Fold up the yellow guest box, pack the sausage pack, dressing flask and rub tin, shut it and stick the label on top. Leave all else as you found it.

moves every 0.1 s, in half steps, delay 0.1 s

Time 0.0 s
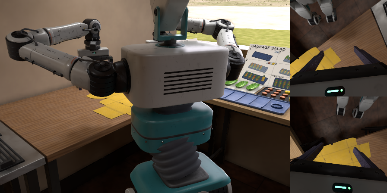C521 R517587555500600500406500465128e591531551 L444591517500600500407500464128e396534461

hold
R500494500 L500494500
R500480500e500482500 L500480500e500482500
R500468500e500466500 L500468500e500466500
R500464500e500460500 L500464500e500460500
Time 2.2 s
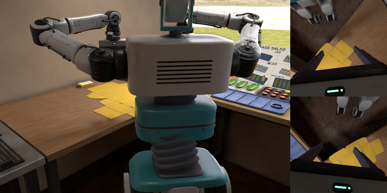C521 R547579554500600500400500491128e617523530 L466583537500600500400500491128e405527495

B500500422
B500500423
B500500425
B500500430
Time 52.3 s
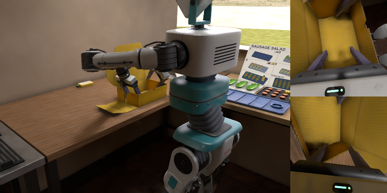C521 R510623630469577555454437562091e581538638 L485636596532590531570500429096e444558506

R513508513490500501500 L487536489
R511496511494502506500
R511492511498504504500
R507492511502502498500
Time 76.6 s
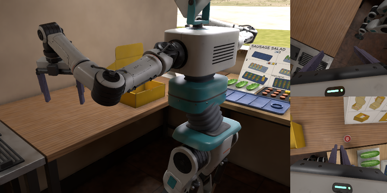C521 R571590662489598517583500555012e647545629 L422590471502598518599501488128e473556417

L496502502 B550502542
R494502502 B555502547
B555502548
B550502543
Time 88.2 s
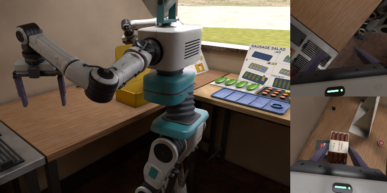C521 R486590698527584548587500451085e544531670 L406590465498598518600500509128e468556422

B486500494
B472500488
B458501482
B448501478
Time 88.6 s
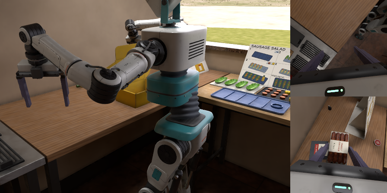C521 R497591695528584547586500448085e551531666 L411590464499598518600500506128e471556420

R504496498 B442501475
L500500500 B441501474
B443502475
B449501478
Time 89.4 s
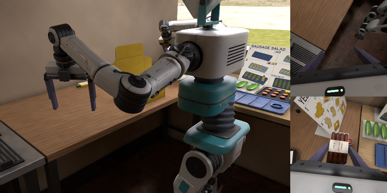C521 R552590673533584543579501438085e604531637 L437590455501598518600500494128e491556404

hold
L500500500
hold
hold
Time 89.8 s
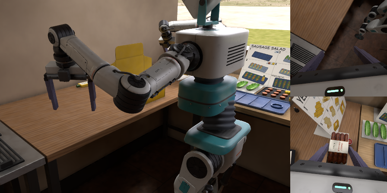C521 R551591674534584543579500438085e603531638 L437590456501598518600500494128e491556404

hold
R498502494
R495520462500502500500e494490498
R490540425e484490497
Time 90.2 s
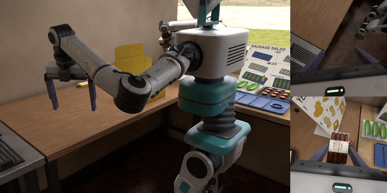C521 R551591672534584542578500438085e603531638 L437590456501598518600500494128e491556404

R485546409500504500500e472486494
R479544408e462494493
R467536409500504500500e445500490
R455530410500504500500e429502485
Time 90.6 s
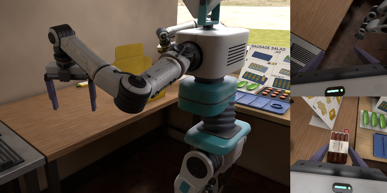C521 R546602651535584542577500436085e594529636 L437590455501598518600500494128e491557404

R442520415498504500500e416488474
R434512421498504500500e410486465
R427508424500504500500e413494461
R425506424500504500500e411490451
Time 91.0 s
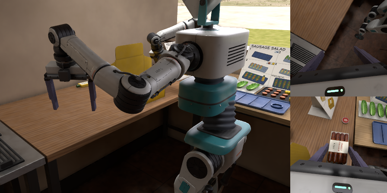C521 R532605633537584541575500433085e575528629 L437590455501598518600500494128e491556404

R425506426500504502500e416492446
R425504428500504502500e420500442
R427506426e423496432
R427504428500502500500e427500426
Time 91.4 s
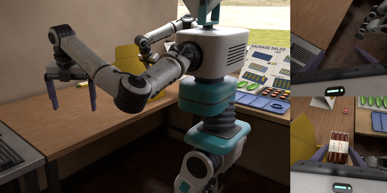C521 R516607617538584539572499431085e557527615 L437590455501598518600500494128e491556404

R438502441
R455502455500502502500
R470502470
R479502480
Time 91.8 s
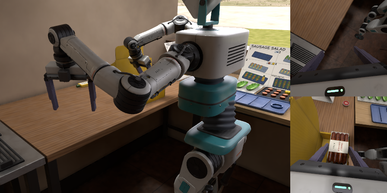C521 R506607607538584539571500430085e548529606 L437590455501598518600500494128e491557404

R489500489
hold
hold
hold
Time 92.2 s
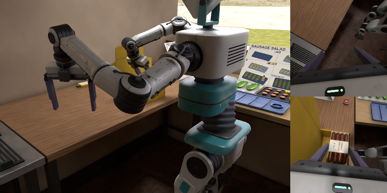C521 R504608605538584539571500430085e546530603 L437590455501598518600500494128e491556404

hold
R500500502
R500500504
R500500504
hold
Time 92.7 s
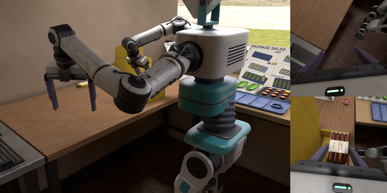C521 R503608605538584539571500430085e546530603 L437590455501598518600500494128e491556404

hold
R485526513
R474556522
R481578515
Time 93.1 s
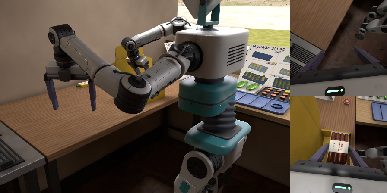C521 R502612607538584538571500430085e544535602 L437590455501598518600500494128e491557404

R492582505
R498576500
R500566500
R500552498
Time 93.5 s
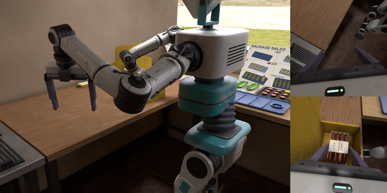C521 R500627609538584539571500430085e542543600 L437590455501598518600500494128e491557404

R500536500500498500515
R500516498
R500504500
hold
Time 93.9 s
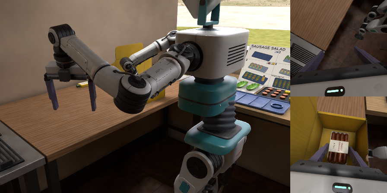C521 R500635609538584539572500430092e541548599 L437590455501598518600500494128e491556404

hold
hold
R500480498 L470516498500496502500
R500456500 L438532497500492502500
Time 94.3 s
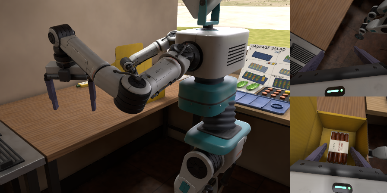C521 R500634609538584539572500431100e541547599 L434591455500598518600501495128e491556404

R498430500 L426540497500490502500
R500410498 L426540495500488504500
R509402493 L426538495500488506500
R519406487500500500500 L426538495500490506500
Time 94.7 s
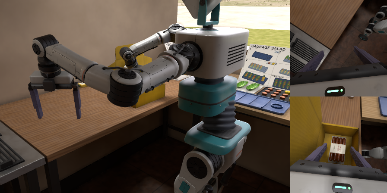C521 R500618608538584539572500431100e543539601 L421599454498598518600502502128e486553407

R539426491494494504500 L426540497502490506500
R558446496485486509500 L426538497502490504500
R570460505481482511500 L426536497500490506500
R571470511479480512500 L426538497500488506500
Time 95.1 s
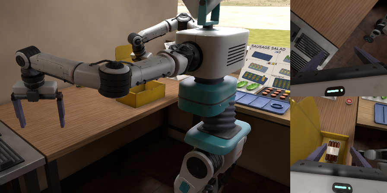C521 R509603607530588536577500436100e553525610 L405607454495598519600504509128e479549412

R569474511477478512500 L426540495500488506500
R571474511477478512500 L430536495500490506500
R571474511477478512500 L456520497
R565476511479478512500 L484506499
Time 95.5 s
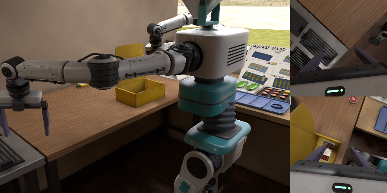C521 R527596610513596524588500452100e583519629 L390615453491598518598506517128e469546423

R542486507487486507500 L498500500
R514494501
hold
R500502500
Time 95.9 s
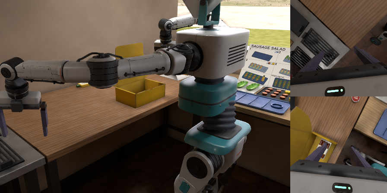C521 R532594610508598519591501458100e593519632 L389615453490598518598507517128e469546422

hold
B502500495
B505500485
B507500474
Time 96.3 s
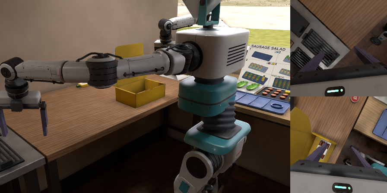C521 R533594611509598519590500457100e593519632 L388615455490598518598507516128e468546423

L500500504 B510500465
R502500502 L500500504 B513499456
B515499447
B517499439
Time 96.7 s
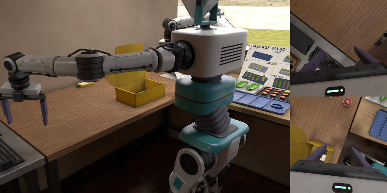C521 R542594619511598518585500447100e602519633 L380616481492598519600507504128e457546438

L500498502 B518499433
B520499428
R502500500 B521499424
B522498422
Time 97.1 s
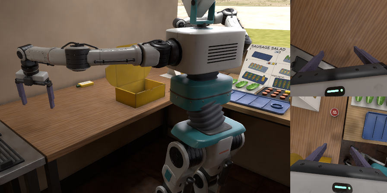C521 R560594631514598515572500430100e621519632 L373615529496598520598507483128e440546469

B522498421
L502500500 B522498421
B521499423
L500500500 B520499426
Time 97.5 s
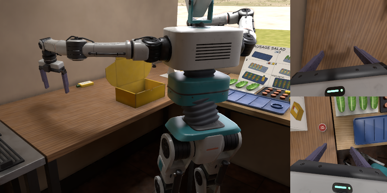C521 R586594639518598511550500414100e648519622 L379616592502598520590507458128e427546521

B519499430
B518499436
R500500500 B516499444
L498500498 B514499452
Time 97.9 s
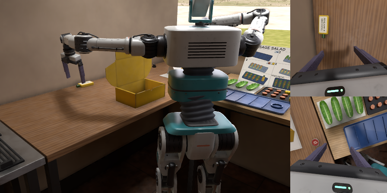C521 R607594641520598507533500405100e664519612 L394616635506598519580507441128e427546557

B511499460
R498500500 B508500469
L498500498 B505500480
L498500496 B503500491
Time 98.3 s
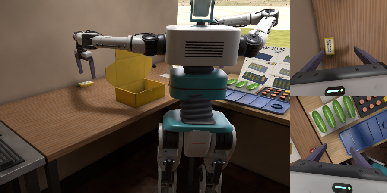C521 R616594640520598505524500403100e670519607 L404615654507598519574507434128e429546572

L498500496
hold
hold
hold
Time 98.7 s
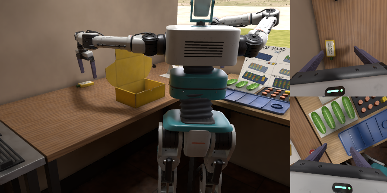C521 R617594640520598505523500403100e671519606 L404615655508598519574507433128e430546574

hold
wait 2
Re500500500 Le500490500
hold
hold
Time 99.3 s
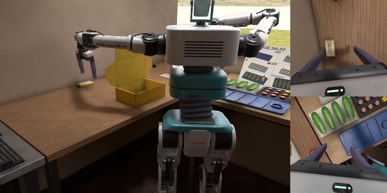C521 R617594640521598505523500403100e671519606 L404616655508598519574507433128e430546574

Re500500500 Le502488502
hold
Le502488504
hold
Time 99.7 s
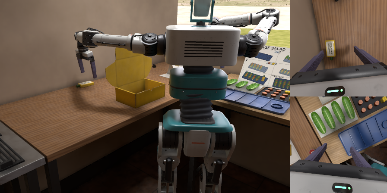C521 R617594640520598505523500403100e671519606 L404616655508598519574507433128e430543574

hold
hold
hold
L485530513500506500500
L470560528500510500500
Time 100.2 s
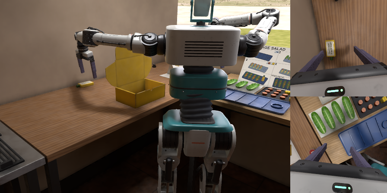C521 R617594640520598505523500403100e671519606 L404615655508598519574507433128e430543574

L474576526500508500500
Re500500500 L487574515e515532543
L494558506e506532521
Re500500500 L496540502e505524510
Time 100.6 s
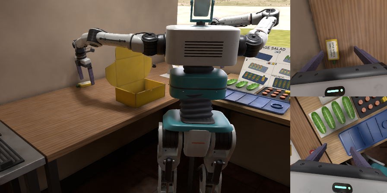C521 R617594640520598505523500403100e671519606 L400632660509598518570506429128e434547588

L502522500498500498500e506514506
Re502502500 L509510493494502496500e504510506
L511504489494500496500
L511506487494500494500
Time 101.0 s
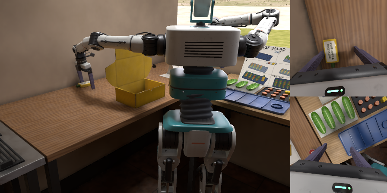C521 R617594640520598505523500403100e671520606 L400636659511598516570504429128e435549590

hold
L502502498498500498500
hold
L502500500500500500460
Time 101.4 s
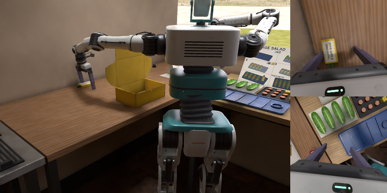C521 R617594640520598505523500403100e671520606 L402637658514598514570500429128e435550590

L502500500500500500460
L500500500500500500460
hold
L500500500500500500460
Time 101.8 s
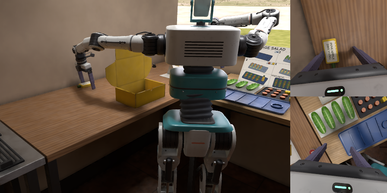C521 R617594640520598505523500403100e671520606 L402637658514598514570500429107e435550590

L500500500500500500460
L500500500500500500460
L500500500500500500460
hold
